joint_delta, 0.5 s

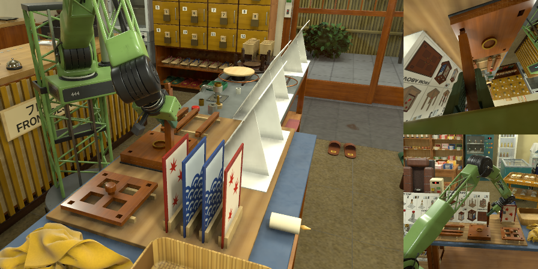R joints 10 49 86 31 78 -147, 873 -22 159, -34 58 -74, -86 -51 0, 19. Torso joints 658. Base. Camera 1645 -513 566, -71 56 -43, 61 79 1

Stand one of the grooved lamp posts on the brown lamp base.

R500503502500496499491 B500500500
